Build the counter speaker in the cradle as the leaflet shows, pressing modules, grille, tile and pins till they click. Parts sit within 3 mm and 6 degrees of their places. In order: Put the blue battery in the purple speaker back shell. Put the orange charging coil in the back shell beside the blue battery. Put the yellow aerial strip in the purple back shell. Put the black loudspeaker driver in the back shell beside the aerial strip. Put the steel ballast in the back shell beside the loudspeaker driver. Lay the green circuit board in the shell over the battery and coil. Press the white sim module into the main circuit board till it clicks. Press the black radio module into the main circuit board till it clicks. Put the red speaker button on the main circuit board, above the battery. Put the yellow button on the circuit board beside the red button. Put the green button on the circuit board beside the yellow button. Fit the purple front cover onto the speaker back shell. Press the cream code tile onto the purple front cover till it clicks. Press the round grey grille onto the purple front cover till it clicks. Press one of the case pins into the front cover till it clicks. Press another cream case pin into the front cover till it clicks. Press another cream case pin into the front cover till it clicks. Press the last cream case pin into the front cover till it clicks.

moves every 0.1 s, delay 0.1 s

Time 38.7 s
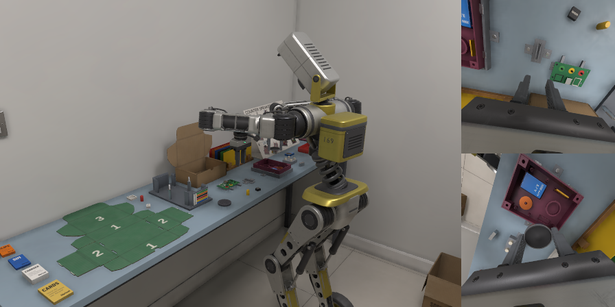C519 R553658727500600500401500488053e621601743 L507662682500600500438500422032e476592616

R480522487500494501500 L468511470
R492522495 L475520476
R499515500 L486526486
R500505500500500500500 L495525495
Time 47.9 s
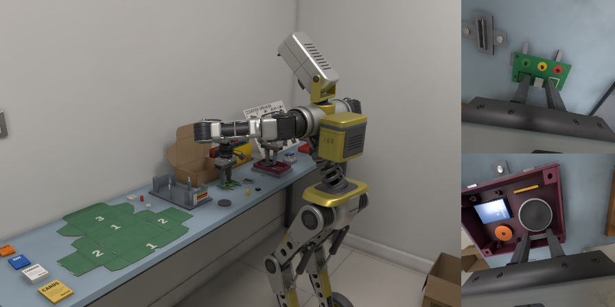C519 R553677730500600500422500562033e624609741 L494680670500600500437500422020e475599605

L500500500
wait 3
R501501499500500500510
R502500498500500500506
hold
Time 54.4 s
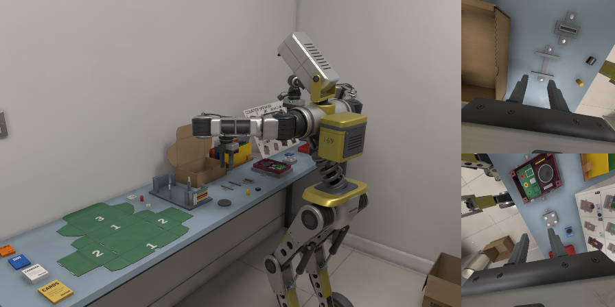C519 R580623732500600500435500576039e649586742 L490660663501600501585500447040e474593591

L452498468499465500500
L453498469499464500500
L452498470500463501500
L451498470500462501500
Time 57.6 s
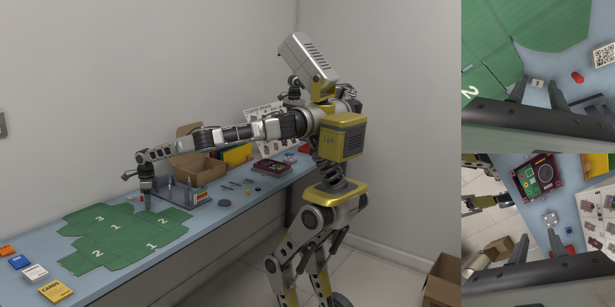C519 R580623732500600500435500576039e649586742 L413682610500600499483501599022e476602585

L500500500500500499478
hold
hold
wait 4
L500487500
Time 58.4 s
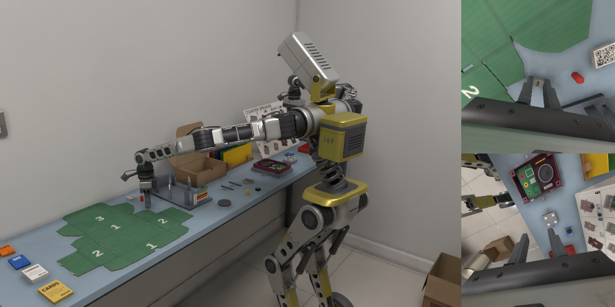C519 R580623732500600500435500576039e649586742 L413682610501600499483501599021e476602585

L501473501
L505461503500502500500
L510457507500505500500
L522462516500510500500
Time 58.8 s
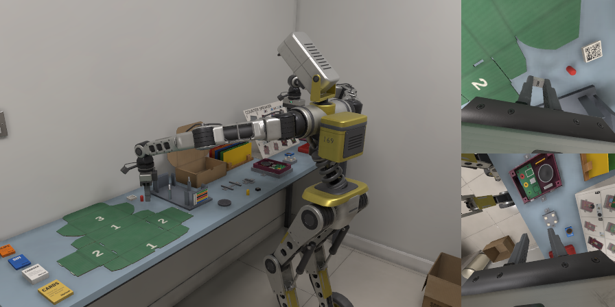C519 R580623732500600500435500576039e649586742 L415667612500600499486501599021e477595578

L534471524500514499500
L541482529500517499500
L544491531500519498500
L545497532500520498500
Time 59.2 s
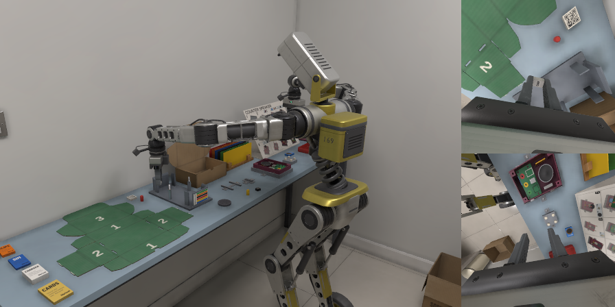C519 R580623732500600500435500576039e649586742 L429658622500600499507501600021e479592571

L545499532501521499500
L546501532501522499500
L545502532500523499500
Re500501500 L545504533500523499500e494497516
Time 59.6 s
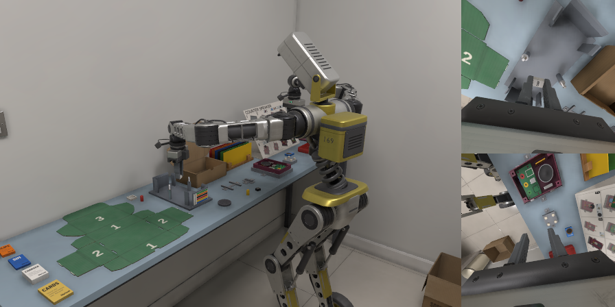C519 R580623732500600500435500576039e649586742 L449658636501600499538500592021e479592572

L544505533500523499500
L544505532500524499500
L544505531500525499500
L544505532500525499500
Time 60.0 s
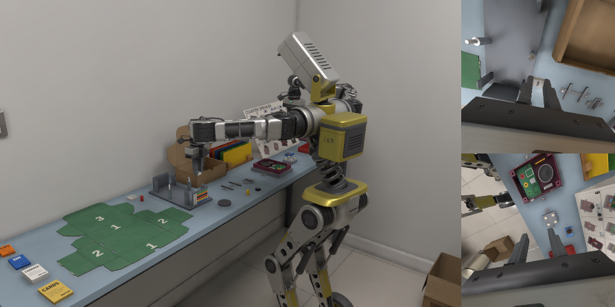C519 R580623733500600500435500576039e649586742 L468660650501600498569501573021e476592582

L545504532500524500500
L545504532501524500500e496499537
L545503531501525500500e498498539
L545503531501525499500e501500542
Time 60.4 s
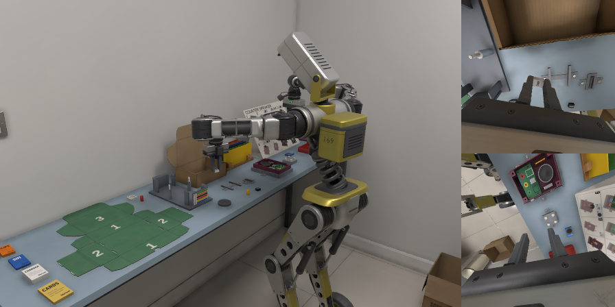C519 R580623732500600500435500576039e649586742 L490662666500600498592500538021e474592598

L545503531500524499500
L545502531500524500500
L545501531501524500500
L545501531501523499500
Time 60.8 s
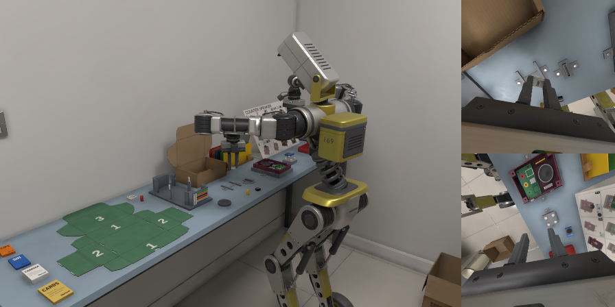C519 R580623733500600500435500576039e649586742 L507663678500600498600500506021e477593618

L545501531501523499500
L545500531501522500500
L545500531501522500500e526500546
L545500531500521500500
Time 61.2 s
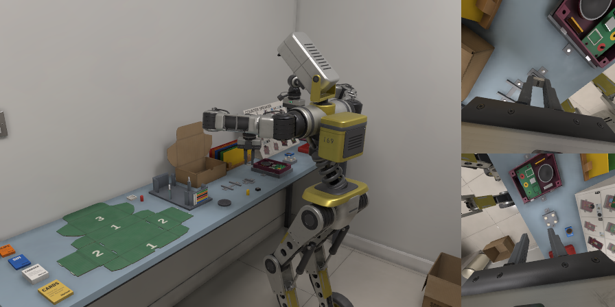C519 R580623732500600500435500576039e649586742 L530663693500600499595500468021e486594638

L545501531500521500500
L544506530501520499500
L539511527501518499500
L526515518501512500500
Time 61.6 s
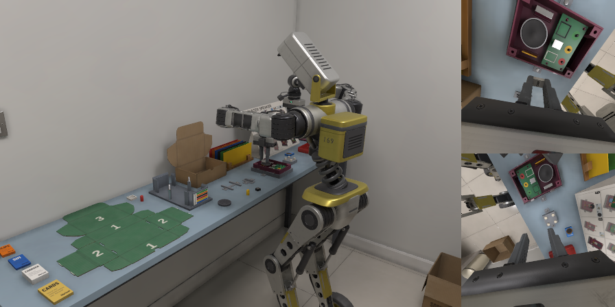C519 R580623733500600500435500576039e649586742 L548666706500600499581499442021e500597655

L513518509501506500500
L504513503
hold
hold
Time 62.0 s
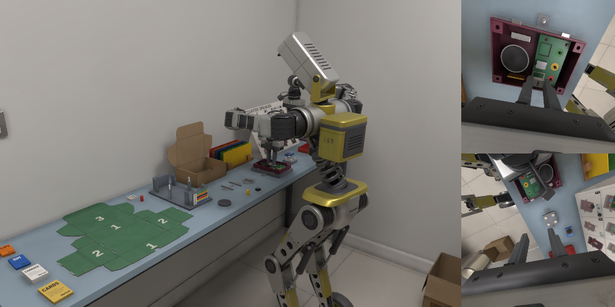C519 R580623732500600500435500576039e649586742 L552671709500600499578500437021e504600657

hold
L500503500
L500507500
L500509500500499500500
L500509500
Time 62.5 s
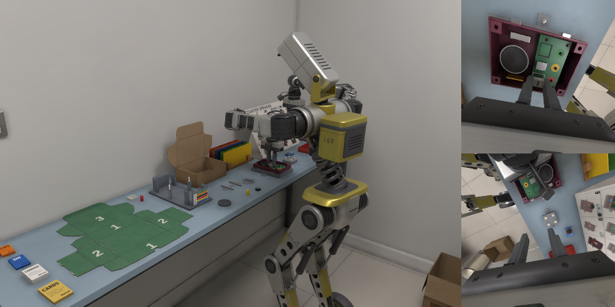C519 R580623733500600500435500576039e649586742 L552673709500600499578500438021e504601657

L500507500
L500504500
L500503500
hold
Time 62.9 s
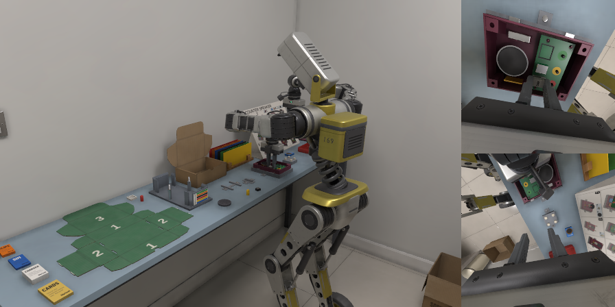C519 R580623733500600500435500576039e649586742 L552675709500600499578500438021e504603658

L500502500
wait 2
L500506500
L500509500
L500512500
L500514500
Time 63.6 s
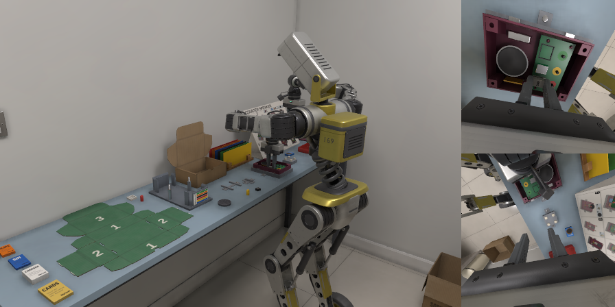C519 R580623732500600500435500576039e649586742 L552675709500600500578500438021e505603658

L501514500
L501513500
L501509500
L501505500
L501503500
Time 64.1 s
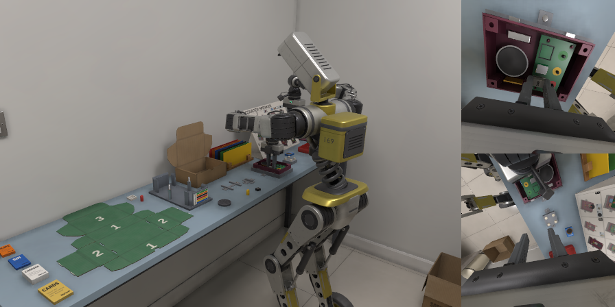C519 R580623732500600500435500576039e649586742 L552675709499600500578500438021e505603658

L501502500
hold
hold
L500501500500500500510
L500500500500500500508
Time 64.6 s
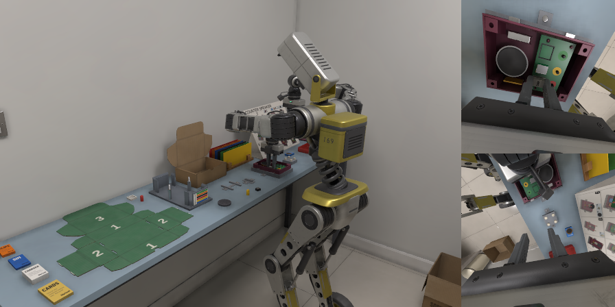C519 R580623732500600500435500576039e649586742 L552675709500600500579500438022e505603658

hold
L500497500
L499487499
L497478498500499500500
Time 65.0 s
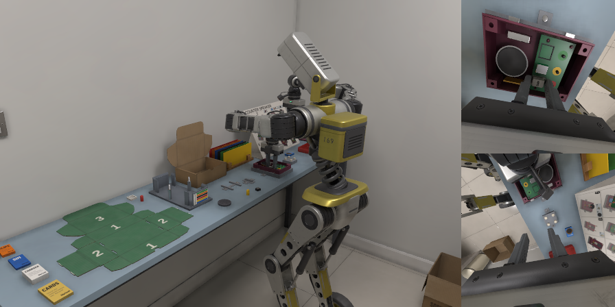C519 R580623733500600500435500576039e649586742 L552673709500600500578500438029e504601657

L487479492500495500500
R499501498 L476484486500490499500
R493504489 L464490479501486499500
R486508478 L455494474501483499503
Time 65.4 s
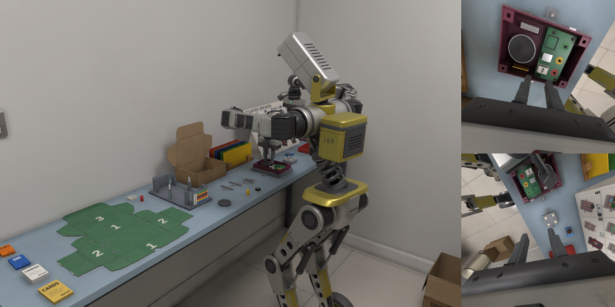C519 R580623732500600500435500576039e648586743 L544666704500600500585500447029e495597650

R479513468 L451497472501481499500
R474515461 L451498472501480500500
R473516458e460500502 L451498471500479500500e475493456
R473516457e458501500 L450497471500479500500
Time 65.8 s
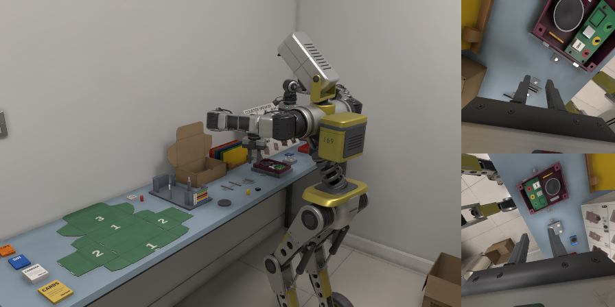C519 R569630715501600500435500576039e633587744 L521664690501600503597500477032e481595630

R473516457e455503497 L450496472501479500500
R473516457e452505493 L450496472501479500503
R473516458e453503490 L449496473501479500500
R473516458e454504487 L449496473501478500500
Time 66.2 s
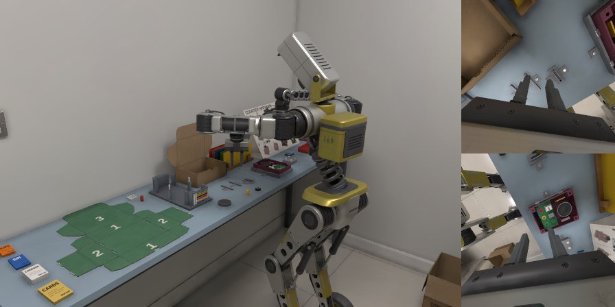C519 R559636698501600500435501576039e613588741 L501663679500600504600500505035e475593609

R473516458 L449495473500478501500
R473516457 L449495473500478501500
R473516458 L449495474501478501500
R473516458 L449495474501478501500
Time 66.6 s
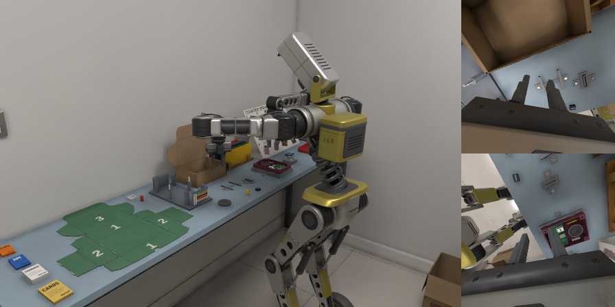C519 R545644677501600500435500576039e592591732 L476660666498600505591500542035e474592592

R473516458 L449496473501479501500
R474518459 L449497473501479501500
R478527465 L449498472502479502500
R483538473 L449498472502479502500e502498484
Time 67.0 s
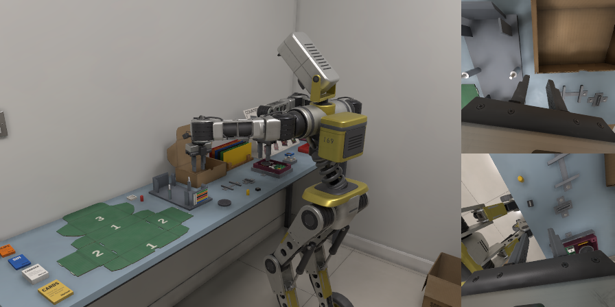C519 R536651661501600500435500576039e577596718 L457659655495600506576500565035e476593582

R489545483 L449499472501479502500e503496489
R494548491 L449500473501480503500
R498542497 L449501472501480503500
R499531499 L449501471501481503500
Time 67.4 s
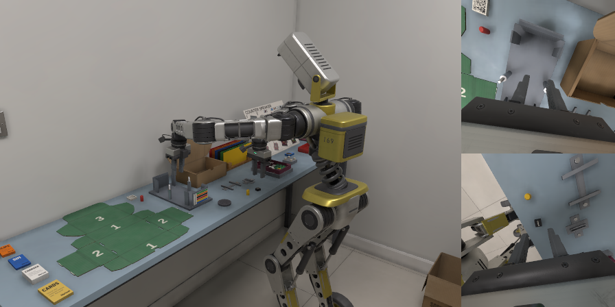C519 R531672655501600500435501576039e574606712 L432659641489599506548500588035e477592578

R500516500 L449502471501482504500
L450505472501482504500
L453513474501484504500
L458521477501486504500
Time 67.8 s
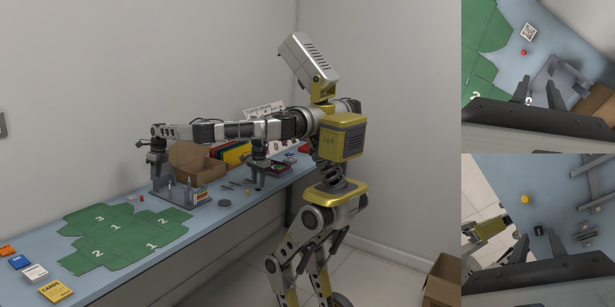C519 R531676654500600500435500576039e574608711 L413660630484599504526500597035e476595583

L473528485500491503500
L488529494500496502500
R500500500 L497518500
L500506501
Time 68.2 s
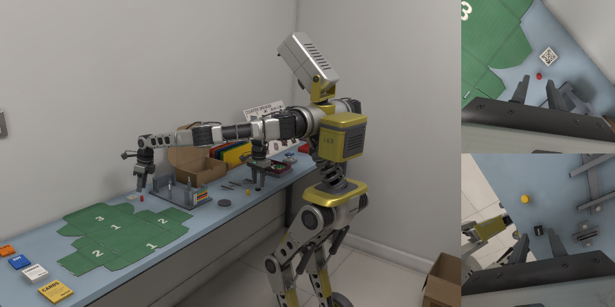C519 R531676655500600500435500576039e574608711 L403672624481598503515500599035e475600589

hold
hold
R500503500500502500500
R500507501501504500500
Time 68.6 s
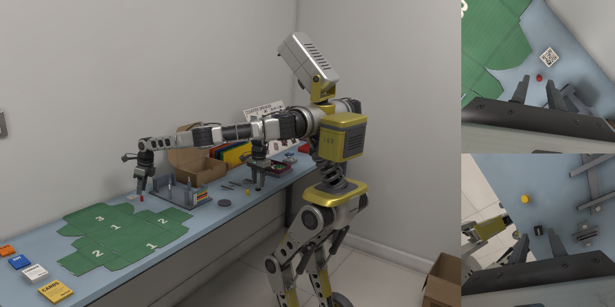C519 R531677655500600500436500577039e574608711 L403672624480598503515500599035e475600589

R500510501
R500511500500501500500
R500510500
R500507500
